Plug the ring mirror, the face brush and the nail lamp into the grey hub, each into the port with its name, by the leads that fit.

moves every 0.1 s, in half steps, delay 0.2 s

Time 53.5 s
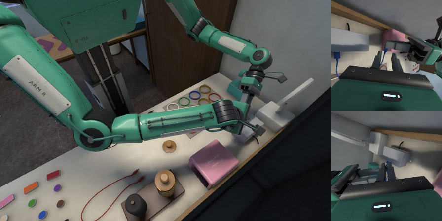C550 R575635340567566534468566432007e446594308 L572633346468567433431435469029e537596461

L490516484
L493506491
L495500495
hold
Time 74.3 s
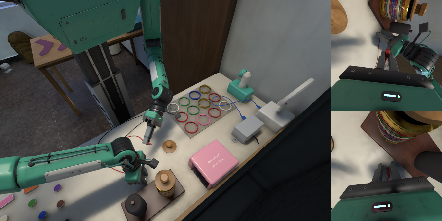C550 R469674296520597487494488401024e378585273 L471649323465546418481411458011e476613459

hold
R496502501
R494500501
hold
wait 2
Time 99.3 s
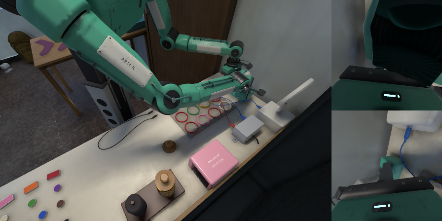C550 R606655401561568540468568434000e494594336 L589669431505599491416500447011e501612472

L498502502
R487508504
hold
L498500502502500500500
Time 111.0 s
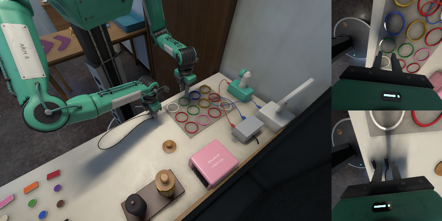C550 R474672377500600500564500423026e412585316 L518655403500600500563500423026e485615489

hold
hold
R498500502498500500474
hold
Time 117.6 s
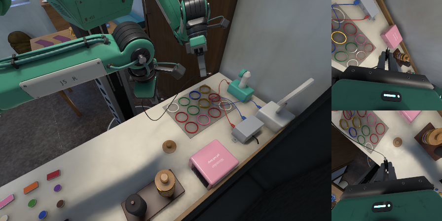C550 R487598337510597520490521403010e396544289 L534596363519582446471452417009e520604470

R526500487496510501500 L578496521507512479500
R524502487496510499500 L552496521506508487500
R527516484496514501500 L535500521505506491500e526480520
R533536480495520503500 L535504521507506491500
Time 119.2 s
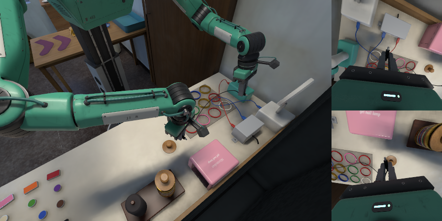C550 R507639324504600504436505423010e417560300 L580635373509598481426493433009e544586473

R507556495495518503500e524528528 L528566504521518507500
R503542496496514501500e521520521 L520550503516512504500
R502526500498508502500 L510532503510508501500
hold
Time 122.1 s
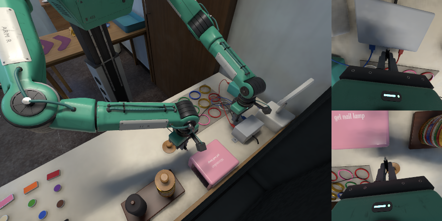C550 R510655322500600500424500434010e424567307 L579667363499600501417500445009e536583440

L502496500496500497500
L506494497493500495500
L506498497493500495500
L505502497
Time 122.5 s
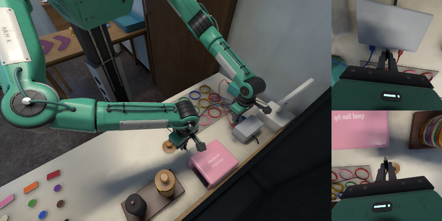C550 R509655322500600500424500435010e424567307 L580667362500600500417500445009e536583440

L503504496
L501502496
L500500498
L500498500
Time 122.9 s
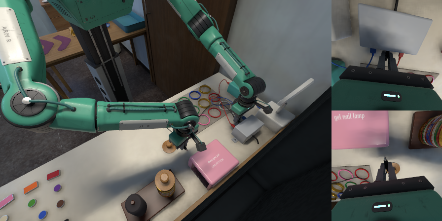C550 R509655322500600500424500435010e424567307 L581668361502600497417500445009e536583440

hold
hold
L501494496
L503494494498500498500
L505494491
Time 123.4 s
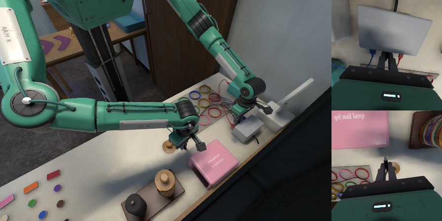C550 R509655322500600500424500434010e424567307 L581668361502600497417500445009e536583439

L508492487
L508492485
L510492483
L508492485494500497500
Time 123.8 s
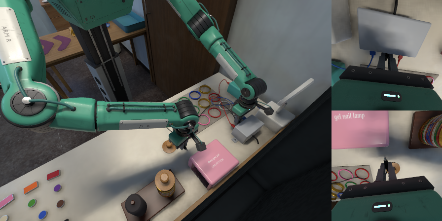C550 R509655322500600500424500434010e424567307 L582668360502600498416500445009e536582437

L508492485
hold
hold
hold
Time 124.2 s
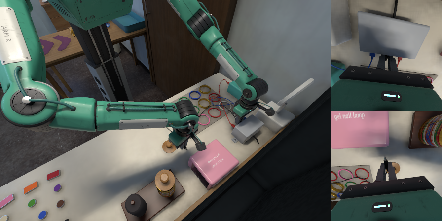C550 R509655323500600500424500434010e424567307 L583668359501600498417500445009e535580434

L503492492502498500500
L500492498509498505500
L498494502507500505500
L497496504504500503500
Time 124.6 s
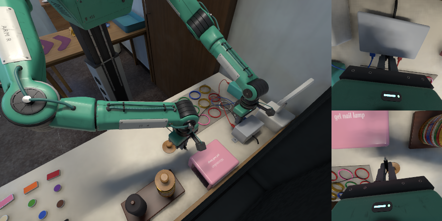C550 R509655323500600500424500434010e424567307 L583668359500600499417500445009e535579433

L497496504500500500500
hold
hold
L497498504500500500510
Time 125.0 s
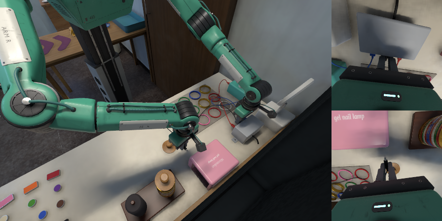C550 R509655322500600500424500435010e424567307 L582668359497600504417500444009e535577430

hold
hold
hold
R500496502 L495492503
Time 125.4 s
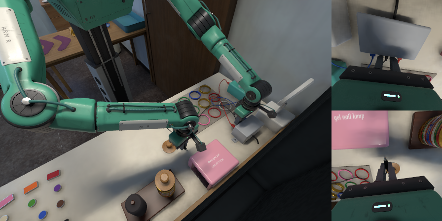C550 R509655322500600500424500435010e424567307 L583668360497600503417500444019e535577429

R502486502500504500500 L490478511
R503478505500508500500 L487462518
R507478507500508500500 L486456528
R509486507500506500500 L484458528498500500500
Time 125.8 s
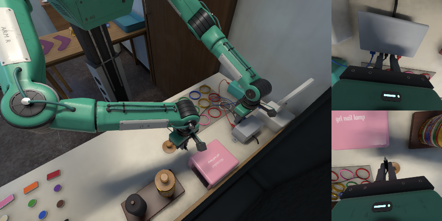C550 R510653322500600500423500436010e424567306 L582665360498600504417500444019e536579432

R511492508500506500500 L489466519498500498500
R511498506500506500500 L497472508e512494514
R511502506500506500500 L502474502498500500500
R510506503500506498500 L504474501
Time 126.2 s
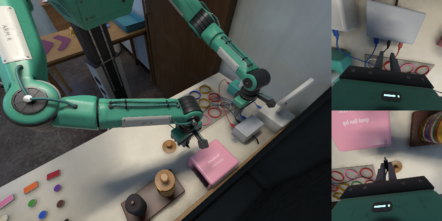C550 R512651324500600500420500440010e425566307 L580658365499600502417500444019e539583445

R505510505500506498500 L504486501496500497500
R500514502500506500500
L500502502
hold
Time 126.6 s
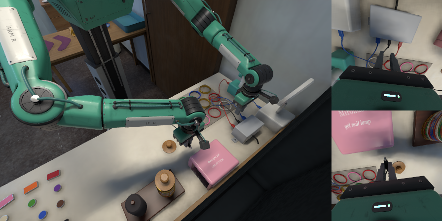C550 R514653324500600500418500443010e427568308 L581654364500600501417500444019e541582447

hold
R498498502
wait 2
R516512512500502500500
R535526523
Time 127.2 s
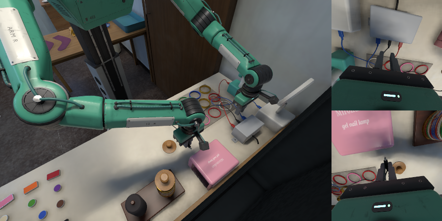C550 R514654324500600500417500444010e427568309 L581655364500600500417500444019e541582447

R550536533500502500500
R552538532498504500500
R535538523
R515532510
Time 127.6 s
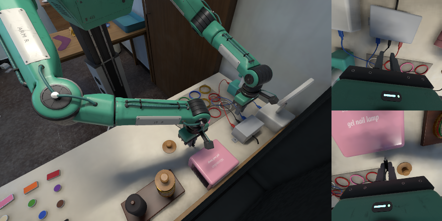C550 R521659328499600501416500445010e434571315 L581655364500600501417500444019e541582447

R502522498500500498500 L496496501
R499512494
R499504496
hold
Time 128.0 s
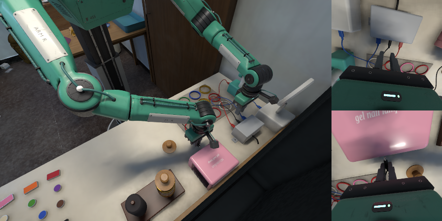C550 R526666330499600500416500446010e441574322 L581655365500600500417500444019e541582447

hold
hold
hold
hold
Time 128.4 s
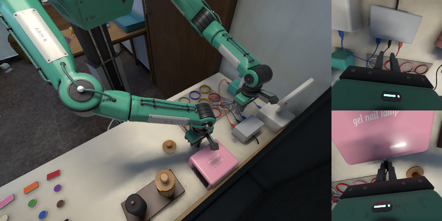C550 R526667330500600500416500446010e441574323 L581655365500600500417500444019e541582448

hold
R497496494498500498500
R498496488495500495500
R498500488
R499504492
R499504496
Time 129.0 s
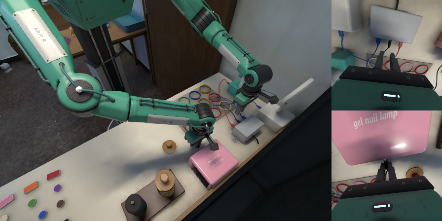C550 R526667328501600499416500446010e440574322 L581655365500600500417500444019e541582448

R501502496
hold
hold
R498498500
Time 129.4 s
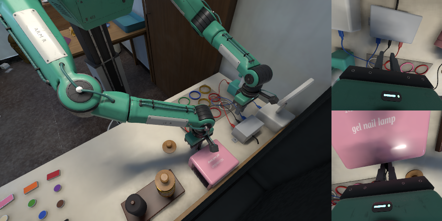C550 R526668327502600498416500446010e440574322 L581655365500600500417500444019e541582447

hold
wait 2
R501496496
R503496492e514492504
R506496487498500500500
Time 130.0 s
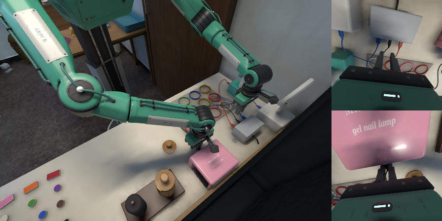C550 R527668327502600498416500446010e440574323 L581655365500600500417500444019e541582448

R508496483
R511494481
R509492481
R506492483497500495500
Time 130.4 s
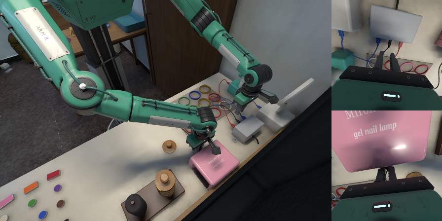C550 R528668325501600498416500446010e442574323 L581655365500600500417500444019e541582448

R506492483
hold
hold
hold
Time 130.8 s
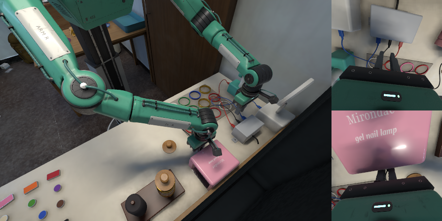C550 R528668324502600498416500446010e443573324 L581655365500600500417500444019e541582447

R501494494502500502500
R500496498505502505500
R498496502506502503500
R497498504502500500500
R495498503
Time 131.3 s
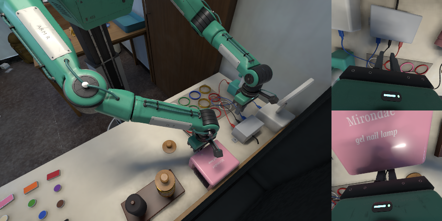C550 R528668324499600501416500446010e444573325 L581654365500600500417500444019e541582447

hold
hold
R497498504500500500531 L498496502498500500527
hold
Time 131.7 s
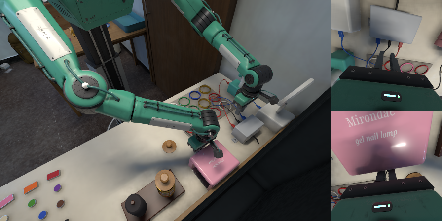C550 R528668324499600501416500446010e444573324 L581655364500600500417500444019e541582447

L498498502
hold
hold
hold
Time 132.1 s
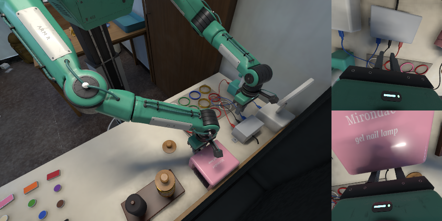C550 R528668324499600501416500446041e444573324 L581654365500600500417500444019e541582448

hold
hold
R495494503 L495496503
R490478511 L489490509
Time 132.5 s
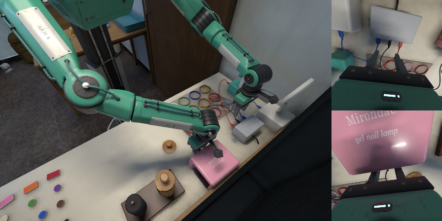C550 R528668324499600502416500446041e444573325 L581655365500600500417500444046e541582448

R483458522 L479484517
R469438534 L472476524
R457428545e462478452 L470474528
R453424544 L468474526
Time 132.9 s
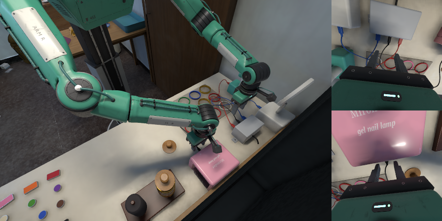C550 R526662327499600501416500446041e441572321 L578653367500600500417500445046e541584451

R456426538 L473478522
R466440528 L479484517
R477458521 L486488514
R486480512 L491492507
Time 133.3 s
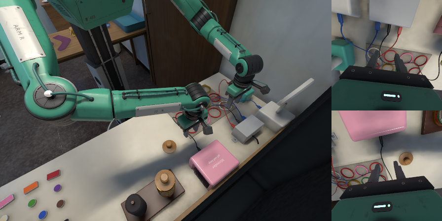C550 R518647336500600501416500446041e432568311 L573648372500600500417500444046e542586460

hold
R498498500
hold
hold
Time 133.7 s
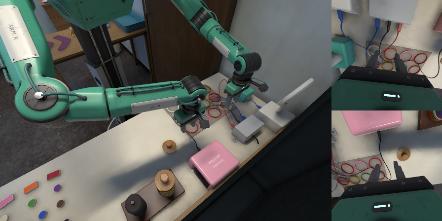C550 R515643338499600501416500446041e430567309 L572647373500600500417500444046e542586462

hold
hold
L498498502
hold
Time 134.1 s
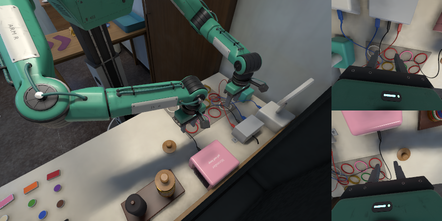C550 R516643338499600502416500446041e430567309 L572647373500600500417500444046e542586462

hold
hold
hold
hold
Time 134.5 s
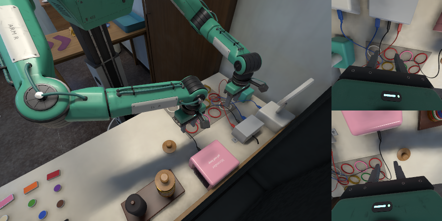C550 R516643338499600502416500446041e430567309 L572647373500600500417500444046e542586462

done
